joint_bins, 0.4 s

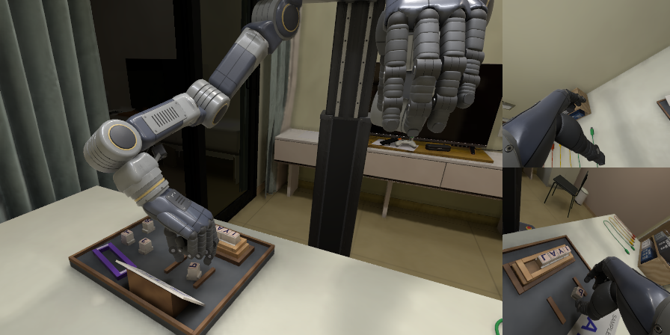R joints 31 50 -43 39 68 -92 -108, 528 -240 61, 0 0 -100, -18 98 0, 22, tips 15 21 124, 15 73 126, 6 43 74, -10 40 66, -22 39 59. L joints -28 56 8 84 -20 -103 10, 582 35 354, 0 0 -100, -100 0 0, 96, tips 15 12 123, 21 -106 124, 4 -106 125, -13 -107 122, -28 -104 102. Torso joints 685. Base. Camera 910 -11 395, -90 -28 -34, -31 95 2

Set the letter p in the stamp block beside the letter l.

126 128 128 123 128 130 125 47 128 131 129 128 123 128 128 128 128 128 128 128 128 128 128 128 128 128 128 128 128 128 255 128 128 128 128 128 128 128 128 128 128 128 128 128 128 128 128 128 128 128
